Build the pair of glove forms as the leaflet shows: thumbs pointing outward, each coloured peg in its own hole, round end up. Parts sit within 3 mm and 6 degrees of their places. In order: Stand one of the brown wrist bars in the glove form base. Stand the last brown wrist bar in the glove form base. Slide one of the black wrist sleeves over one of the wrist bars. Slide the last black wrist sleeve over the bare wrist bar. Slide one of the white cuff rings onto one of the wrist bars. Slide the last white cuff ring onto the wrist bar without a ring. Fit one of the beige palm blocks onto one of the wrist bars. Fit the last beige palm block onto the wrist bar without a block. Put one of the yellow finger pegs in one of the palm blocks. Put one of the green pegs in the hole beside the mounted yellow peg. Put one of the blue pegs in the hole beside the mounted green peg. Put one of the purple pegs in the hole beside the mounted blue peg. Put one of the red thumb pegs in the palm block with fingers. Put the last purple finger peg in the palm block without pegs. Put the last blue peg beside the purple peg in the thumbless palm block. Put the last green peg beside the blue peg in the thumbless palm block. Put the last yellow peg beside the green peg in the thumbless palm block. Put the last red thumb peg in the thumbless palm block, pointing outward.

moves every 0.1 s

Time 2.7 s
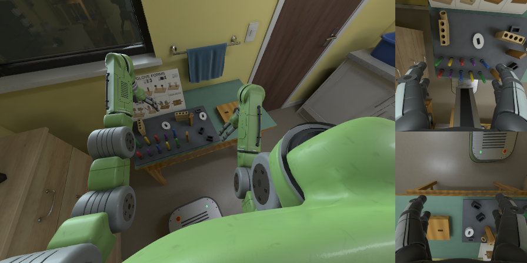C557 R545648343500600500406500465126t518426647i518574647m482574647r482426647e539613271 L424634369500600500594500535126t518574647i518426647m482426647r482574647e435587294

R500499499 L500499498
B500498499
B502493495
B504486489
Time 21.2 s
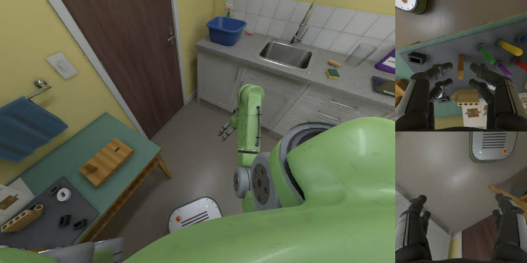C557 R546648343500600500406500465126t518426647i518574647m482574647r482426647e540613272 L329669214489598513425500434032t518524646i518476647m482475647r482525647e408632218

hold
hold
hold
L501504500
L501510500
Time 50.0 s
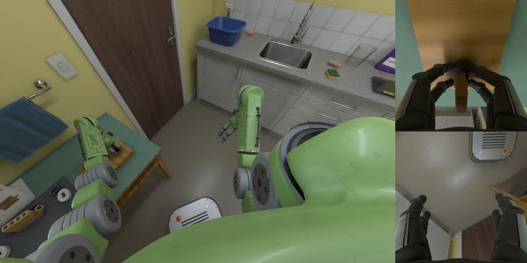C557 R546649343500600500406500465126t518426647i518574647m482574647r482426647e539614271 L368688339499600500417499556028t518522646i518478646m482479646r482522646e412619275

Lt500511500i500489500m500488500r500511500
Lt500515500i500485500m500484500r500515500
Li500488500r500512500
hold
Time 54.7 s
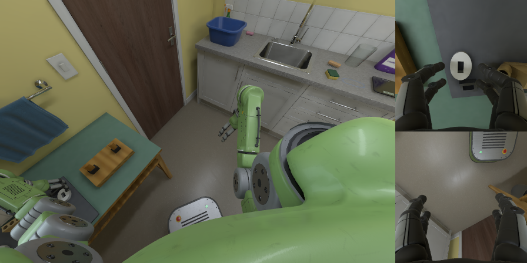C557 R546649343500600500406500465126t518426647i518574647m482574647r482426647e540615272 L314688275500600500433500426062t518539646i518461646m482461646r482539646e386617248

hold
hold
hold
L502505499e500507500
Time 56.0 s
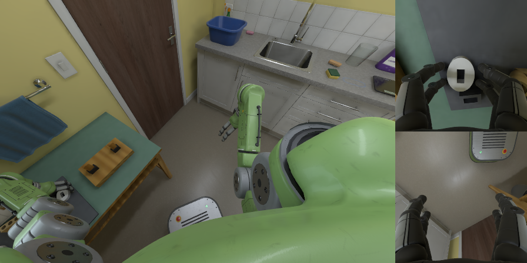C557 R546648343500600500406500465126t518426647i518574647m482574647r482426647e540613272 L315696275500600499431500427062t518539646i518461646m482461646r482539646e385617248

Lt500497500i500503500m500503500r500497500
Lt500492500i500508500m500508500r500492500
Lt500498500i500502500m500502500r500498500
Lt500492499i500512498m500512498r500488498
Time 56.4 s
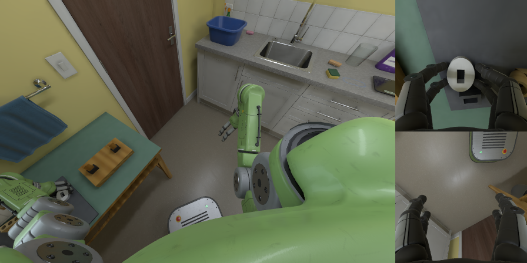C557 R546648343500600500406500465126t518426647i518574647m482574647r482426647e540613272 L315696275500600500431500427053t518534646i518466646m482466646r482534646e385617248

Lt500498500i500502500m500502500r500498500
Lt500496501i500504501m500504501r500496501
Lt500496499i500506499m500507499r500493499
Lt500485496i500522494m500522494r500478494
Lt500476492i500534487m500534487r500465487
Lt500475491i500536485m500537484r500463484
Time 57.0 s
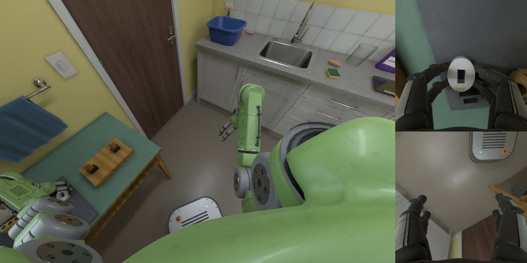C557 R546648343500600500406500465126t518426647i518574647m482574647r482426647e540613272 L315696275500600499431500427041t519528646i518472646m482471646r482529646e385617248

Li500534486m500535485r500464485
Lt500478492i500532487m500533487r500467487
L501497499t500480493i500531488m500531488r500468488
L501488499t500481494i500530489m500530489r500469489
L502478500i500529489r500470489
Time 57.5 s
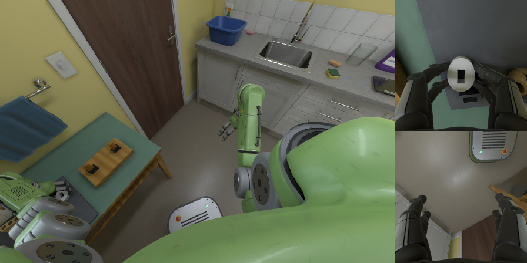C557 R546648343500600500406500465126t518426647i518574647m482574647r482426647e540613272 L315696275500600499431500427041t519528646i518472646m482471646r482529646e386617248

L503466502500501500500i500529490m500529489
L506458505500503500500t499482494i500528490m500529490r500471490
L511455512500506500500
L517459519500510499500
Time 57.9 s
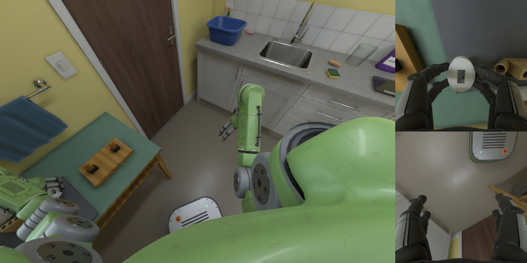C557 R546648343500600500406500465126t518426647i518574647m482574647r482426647e540613272 L317679277499600500428499430041t519529646i518472646m482471646r482529646e389619248

L523466526500514499500
L526473530500517499500
L527481532499519499500
L527486531499520499500
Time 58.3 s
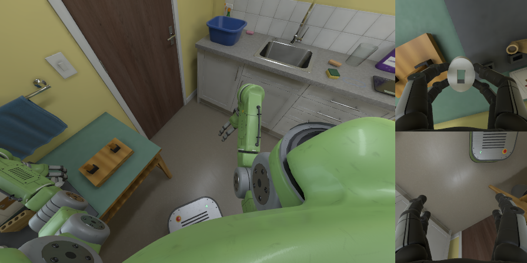C557 R546648343500600500406500465126t518426647i518574647m482574647r482426647e540613272 L325668288499600500416500446041t519529646i518472646m482471646r482529646e394619253

L526491530500520499500
L524493528500519500500
L524496527500519500500
L524497527500520499500
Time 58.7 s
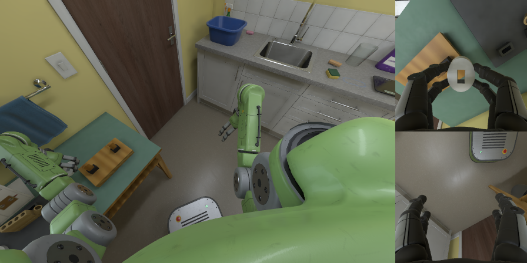C557 R546648343500600500406500465126t518426647i518574647m482574647r482426647e540613272 L337664302499600499403499476041t519529646i518472646m482471646r482529646e399619259

L524498527500520499500
L524498527501519500500
L524499527501519500500
L523498528500519500500
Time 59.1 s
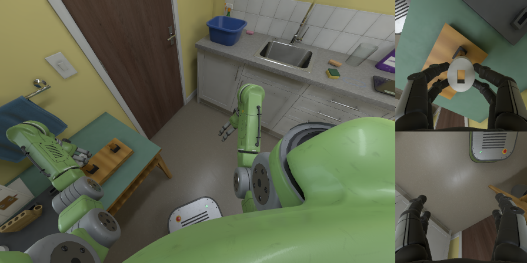C557 R546648343500600500406500465126t518426647i518574647m482574647r482426647e540613271 L346664312500600500400500501041t519529646i518472646m482471646r482529646e403618263

L524499528500519500500
L525499528500519500500
L526499529500519500500
L526499531501519500500
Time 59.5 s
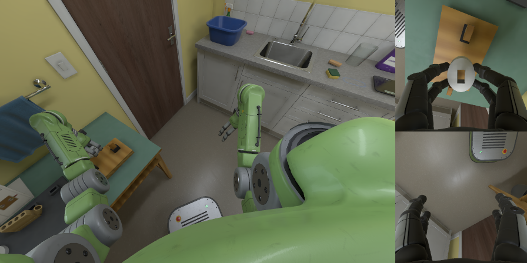C557 R546648343500600500406500465126t518426647i518574647m482574647r482426647e540613271 L357664326499600499406500533041t519529646i518472646m482471646r482529646e407617270

L526500530501518500500
L524500528501515500500
L518504520500511500500
L511506512500506500500
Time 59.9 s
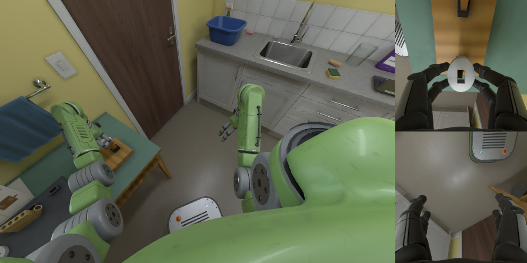C557 R546648343500600500406500465126t518426647i518574647m482574647r482426647e539613271 L367665338499600499415500553041t519529646i518472646m482471646r482529646e411615276

L505505504
hold
L501499498501500500500
hold
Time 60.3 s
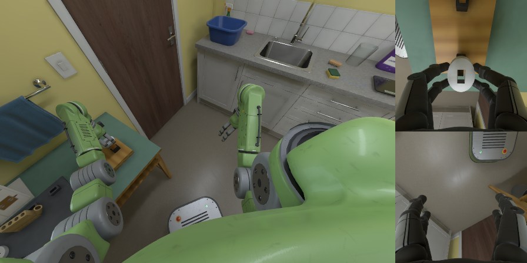C557 R546648343500600500406500465126t518426647i518574647m482574647r482426647e540613271 L368666340499600500417500555041t519529646i518472646m482471646r482529646e411615276

hold
L500501499500500499500
L500503499
L500505499
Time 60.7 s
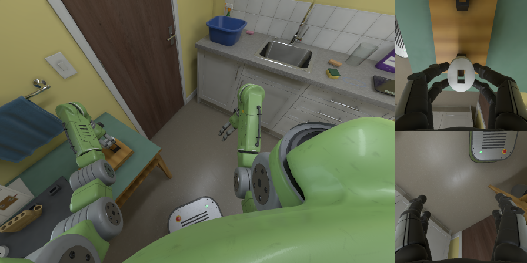C557 R546648343500600500406500465126t518426647i518574647m482574647r482426647e539613271 L368667339500600500417501555041t519529646i518472646m482471646r482529646e411615276

L500506498
L500507498
L501508499
L501511499
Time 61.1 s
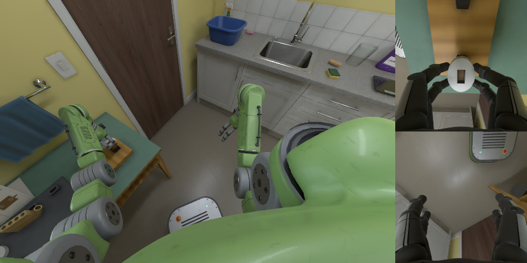C557 R546648343500600500406500465126t518426647i518574647m482574647r482426647e539613271 L368671339500600500417501555041t519529646i518472646m482471646r482529646e411616276

L501514499
L500515499
L500515499
L500515499
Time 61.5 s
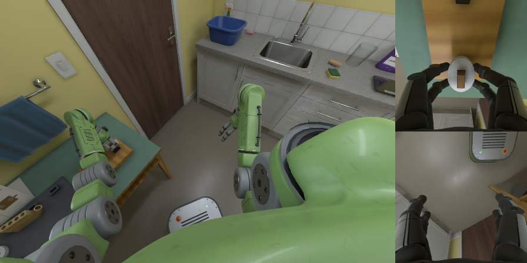C557 R546648343500600500406500465126t518426647i518574647m482574647r482426647e539613271 L368677339500600499417501555041t519529646i518472646m482471646r482529646e411617276

L501515499
L501509499
hold
hold
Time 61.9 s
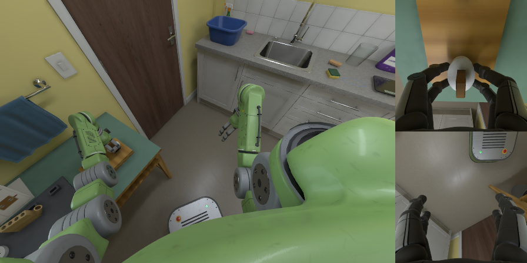C557 R546648343500600500406500465126t518426647i518574647m482574647r482426647e539613271 L368682339501600500417501555041t519529646i518472646m482471646r482529646e411618276

hold
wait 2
L500500498
hold
hold
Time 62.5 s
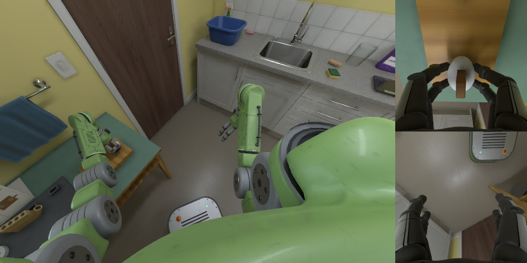C557 R546648343500600500406500465126t518426647i518574647m482574647r482426647e539613271 L368682339500600500417500555041t519529646i518472646m482471646r482529646e411618275

hold
Lt500491498i500515496m500516496r500484496
Lt500499500i500501500m500501500r500499500
Lt500501500i500499500m500499500r500501500
Lt500501500i500499500m500499500r500501500
Lt500502500i500499500m500499500r500501500
Lt500502500i500498500m500498500r500502500
Lt500508500i500492500m500492500r500508500
Lt500507500
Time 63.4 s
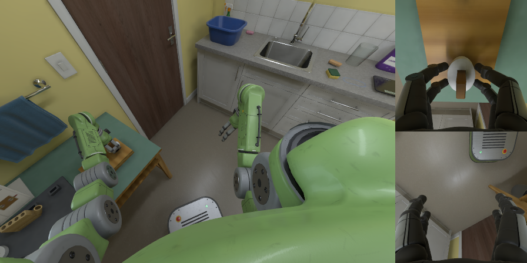C557 R546648343500600500406500465126t518426647i518574647m482574647r482426647e539613271 L368682339500600500417501555051t519534646i518467646m482466646r482534646e411619275

Lr500505500
Lm500498500
hold
hold
L500493499
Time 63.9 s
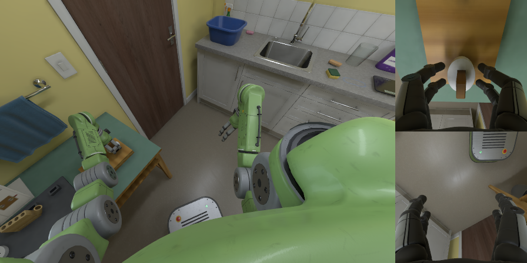C557 R546648343500600500406500465126t518426647i518574647m482574647r482426647e539613271 L368682339500600500417501555061t519539646i518462646m482461646r482539646e411619275

L501483499
L501471499
L501461499
L500454500
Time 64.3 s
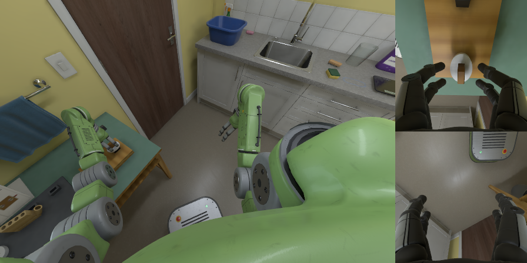C557 R546648343500600500406500465126t518426647i518574647m482574647r482426647e539613271 L368671339500600500417500555061t519539646i518461646m482461646r482539646e411617275

L500452499
L500452499
L501452500
L501457500
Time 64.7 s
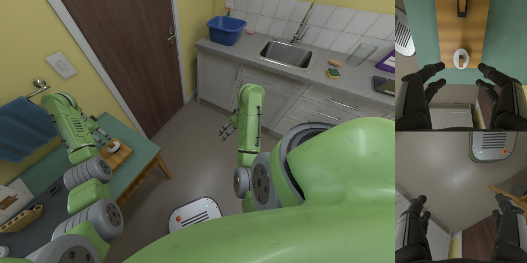C557 R546648343500600500406500465126t518426647i518574647m482574647r482426647e539613271 L368651339500600500417500555061t519539646i518461646m482461646r482539646e410609277

L501465499
L501477499
L500489499
hold
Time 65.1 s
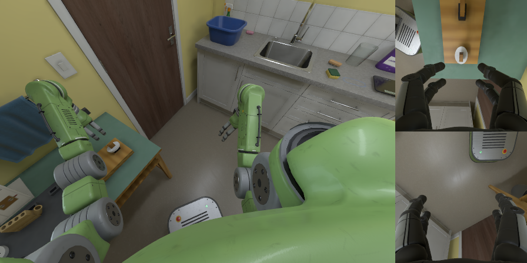C557 R546648343500600500406500465126t518426647i518574647m482574647r482426647e539613271 L368641339500600500417500555061t519539646i518461646m482461646r482539646e409602279

hold
hold
B500503501
B502510505
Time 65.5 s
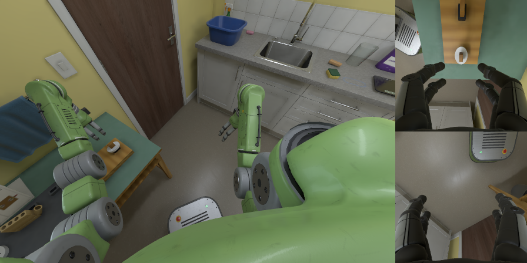C557 R545648343500600500406500465126t518426647i518574647m482574647r482426647e539613271 L368641339500600500417500555061t519539646i518461646m482461646r482539646e409602278

B504520511
B507531518
B508541523
B510549527
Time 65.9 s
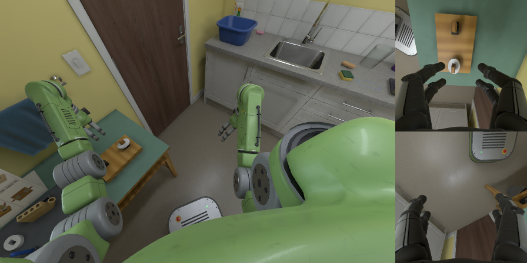C557 R544648343500600500406499465126t518426647i518574647m482574647r482426647e537613271 L366640339500600499417500555061t519539646i518461646m482461646r482539646e407602278

B511555530
B511560533
B511562534
B511562534
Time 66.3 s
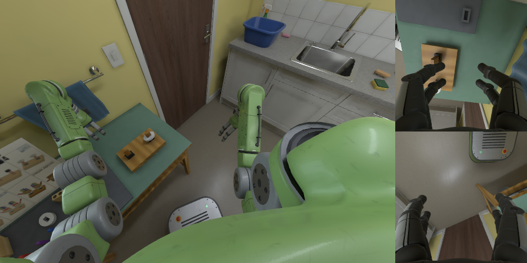C557 R546648343500600500406500465126t518426647i518574647m482574647r482426647e535613271 L368641339500600500417501555061t519539646i518461646m482461646r482539646e405602276

B511560534
B511556532
B510550528
B508543524
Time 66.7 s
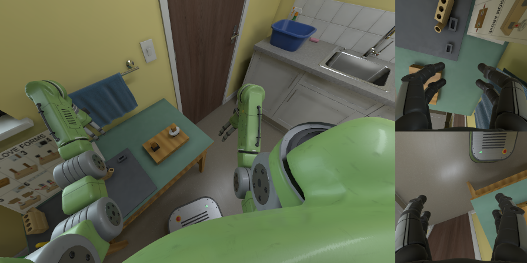C557 R546648343500600500406500465126t518426647i518574647m482574647r482426647e541613271 L368641339501600500417501555061t519539646i518461646m482461646r482539646e411602279

B507535519
B505525514
B503514508
hold
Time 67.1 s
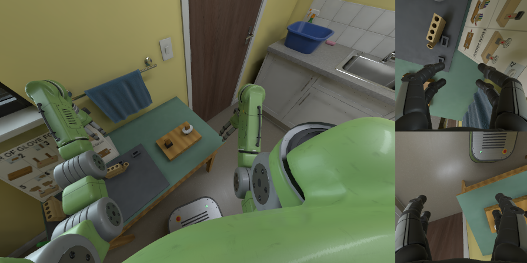C557 R547648343500600500406500465126t518426647i518574647m482574647r482426647e542613272 L369641339501600500417501555061t519539646i518461646m482461646r482539646e411602279

hold
hold
hold
hold
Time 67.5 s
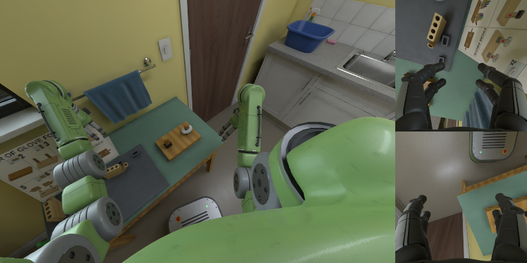C557 R545648343500600500406500465126t518426647i518574647m482574647r482426647e539613271 L368641339500600500417500555061t519539646i518461646m482461646r482539646e408602278

hold
hold
hold
hold
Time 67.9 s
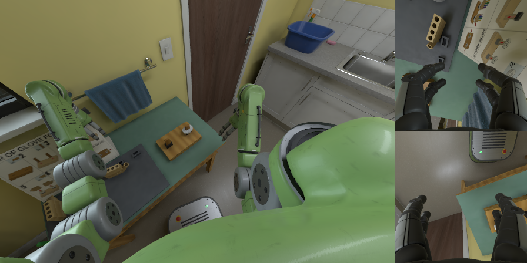C557 R546648343500600500406500465126t518426647i518574647m482574647r482426647e540613271 L368641339501600500417501555061t519539646i518461646m482461646r482539646e410602279

L501497496500502500500
L500496492500504500500
L498501486500507500500
L497508480500510500500
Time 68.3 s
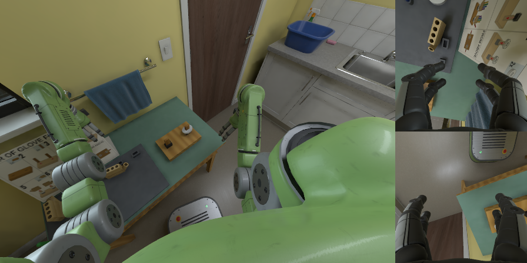C557 R546648343500600500406500465126t518426647i518574647m482574647r482426647e539613271 L367641336500600500420500560061t519539646i518461646m482461646r482539646e409602276

L496512476500513500500
L496514474500516500500
L496514473500518500500
L496515473500518500500
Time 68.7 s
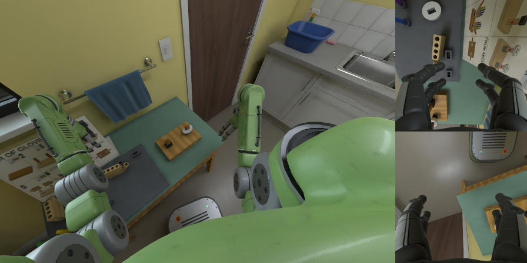C557 R546648343500600500406500465126t518426647i518574647m482574647r482426647e539613271 L365647326500600500436500576061t519539646i518461646m482461646r482539646e411607268

L496515474499518500500
L497514475499518500500
L497513475500519500500
L496514475500519500500
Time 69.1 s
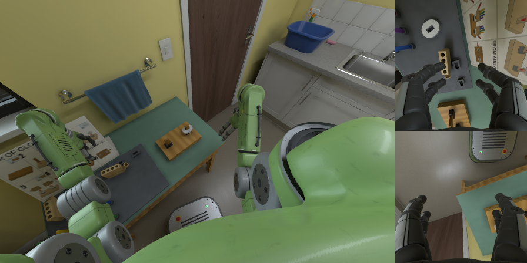C557 R546648343500600500406500465126t518426647i518574647m482574647r482426647e539613271 L364653315500600500459500591061t519539646i518461646m482461646r482539646e414612260

L496514476500518500500
L496514476500518500500
L497514476499518500500
L497514476499518500500
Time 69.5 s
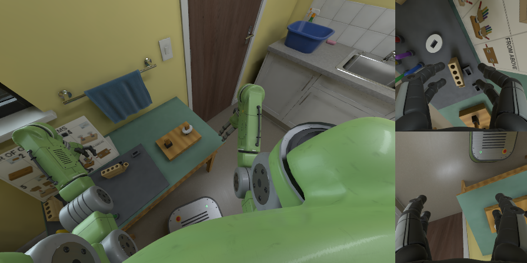C557 R546648343500600500406500465126t518426647i518574647m482574647r482426647e539613272 L362659305500600500485500599061t519539646i518461646m482461646r482539646e416615254

L496514476500519500500
L496516475500519500500
L497517475500518500500
L496519474500518500500
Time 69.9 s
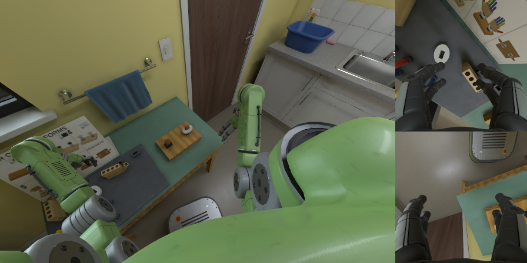C557 R546648343500600500406500465126t518426647i518574647m482574647r482426647e539613272 L360666295500600500513500599061t519539646i518461646m482461646r482539646e418619247

L496521473500518501500
L496523472500518501500
L496528471500517500500
L496530473500515500500
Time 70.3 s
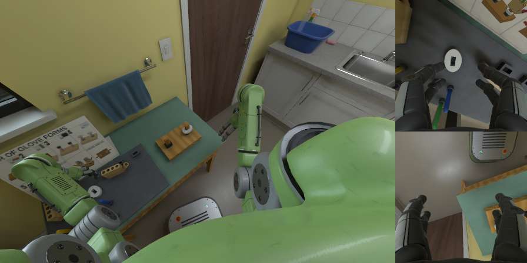C557 R545648343500600500406500465126t518426647i518574647m482574647r482426647e539613272 L358677284500600500539500592061t519539646i518461646m482461646r482539646e422623241

L497528481500510500500
L499522490500505500500
L500512496500502501500
hold
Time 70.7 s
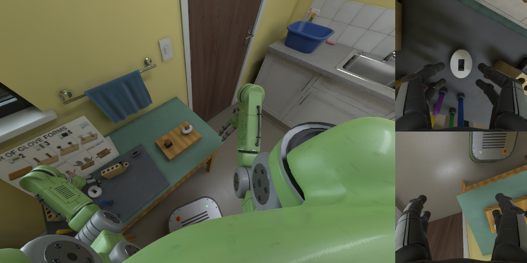C557 R546648343500600500406500465126t518426647i518574647m482574647r482426647e540613272 L357686278500600500548500588061t519539646i518461646m482461646r482539646e423626239

L501499499
Le499489501
hold
hold
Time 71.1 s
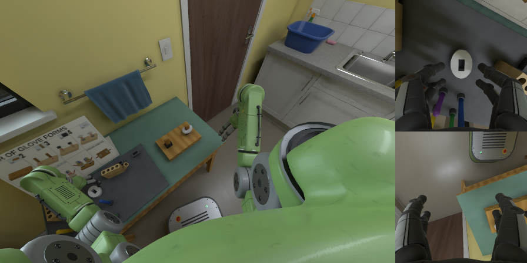C557 R545648343500600500406500465126t518426647i518574647m482574647r482426647e539613272 L357686278500600500548500588061t519539646i518461646m482461646r482539646e423626239

L497503502500500500500
L495507503
L497513502
L500516500
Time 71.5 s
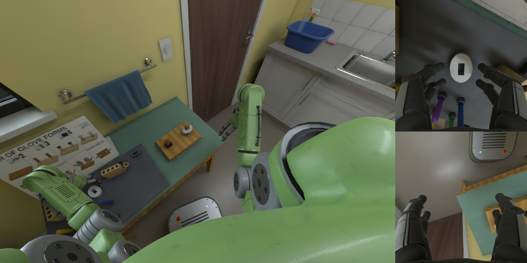C557 R545648343500600500406500465126t518426647i518574647m482574647r482426647e539613272 L355690279500600500548500588061t519539646i518461646m482461646r482539646e422626240

L501518499500500500500
L500516500
L500510499
L501503499
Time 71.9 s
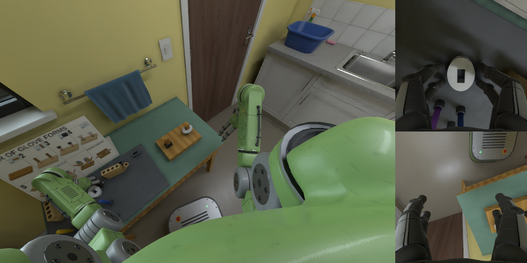C557 R545648343500600500406500465126t518426647i518574647m482574647r482426647e539613272 L355696279500600499548500588061t519539646i518461646m482461646r482539646e421628240

hold
hold
Lt500497500i500503500m500503500r500497500
Lt500492500i500508500m500508500r500492500
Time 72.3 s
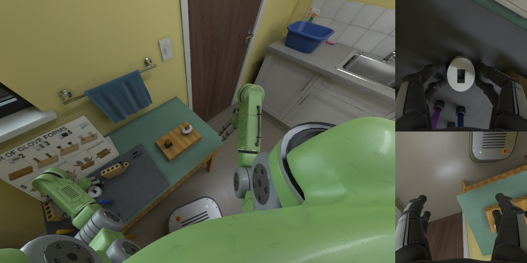C557 R545648343500600500406500465126t518426647i518574647m482574647r482426647e539613272 L355696279500600500548500588058t519537646i518463646m482463646r482538646e421628240

Lt500499500i500502500m500502500r500498500
Lt500493499i500511498m500511498r500489498
Lt500498500i500502500m500502500r500498500
Lt500496501i500504501m500504501r500496501
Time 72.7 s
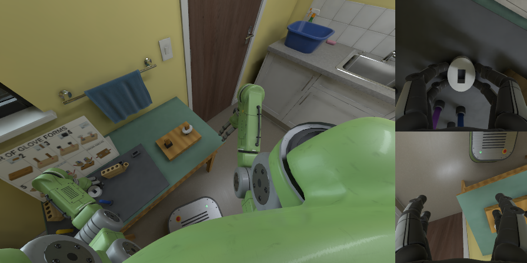C557 R545648343500600500406500465126t518426647i518574647m482574647r482426647e539613272 L355696279500600500548500588046t519532646i518470645m482469646r482531646e421628240

Lt500498500i500505500m500505500r500495500
Lt500487497i500520495m500521495r500480495
Lt500477493i500532488m500533488r500467488
Lt500474491i500535485m500536484r500463484
Lt500476491i500534486m500535485r500464485
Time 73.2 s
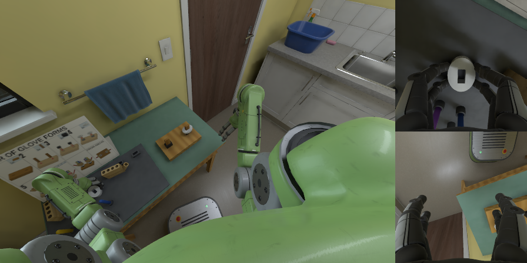C557 R545648343500600500406500465126t518426647i518574647m482574647r482426647e539613272 L355697279500600500548500588041t519529646i518472646m482472646r482529646e422628240

Lt499478492i500531488m500532487r500467487
L500497500t499480493i500530489m500531488r500469488
L501489500t499481494i500529489m500530489r500470489
L502478500i500528490m500529489
L504466502500499500500
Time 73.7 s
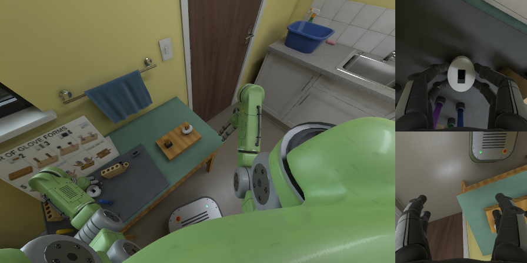C557 R546648343500600500406500465126t518426647i518574647m482574647r482426647e540613272 L356692279500600500548500588041t519529646i518472646m482472646r482529646e422627240

L508459505500498500500
L516457510500496500500
L523459515500493499500
L530464521500491499500
